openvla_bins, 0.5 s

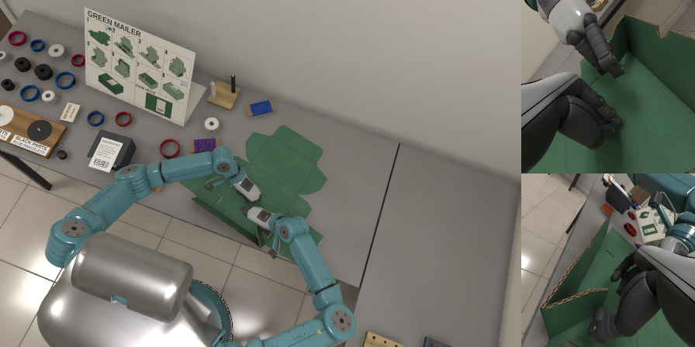R -19 166 1377, -13 31 94, -76 -64 10, 29, tips 16 16 107, 16 77 108, 6 43 75. L -42 92 1428, -4 36 93, -86 -49 15, 0, tips 11 -39 121, 22 -45 124, 2 -48 123. Base. Camera 1381, 5 -36 -93

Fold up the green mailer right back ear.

192 126 108 134 121 131 78 128 128 128 128 128 128 128 128 128 128 128 128 128 128 128 0 128 128 128 128 128 128 128 128 128 128 128 128
